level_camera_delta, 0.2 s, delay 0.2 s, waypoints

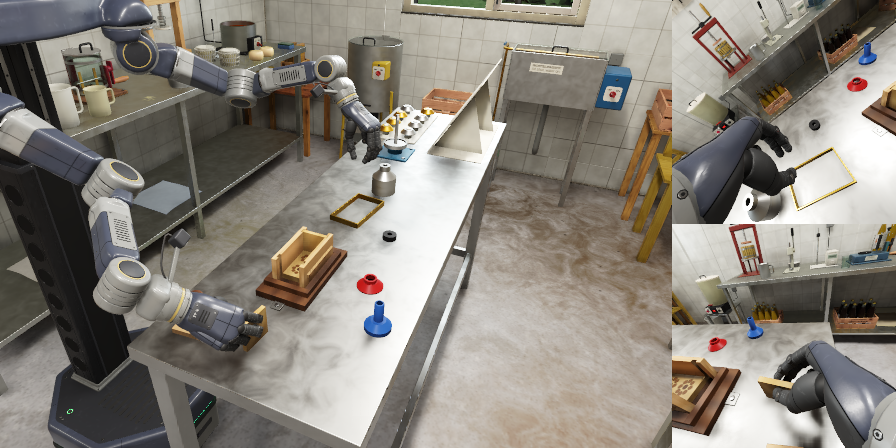R -148 609 643, 36 72 59, 85 1 -53, 8, tips 15 34 125, 24 57 126, 6 57 126, -10 40 66, -21 39 59. L 71 498 1147, -3 100 -9, -84 2 54, 23, tips 15 -28 124, 24 -66 125, 6 -66 125, -10 -40 66, -21 -39 59. Base. Camera 669, 1 53 85, 100 -1 0

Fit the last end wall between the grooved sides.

R500487501500501500492t501513495i498492497m500493496r500500495l501501496 L500500499500500500501t500500500i500500500m500500500r500500500l500500499 B500500500
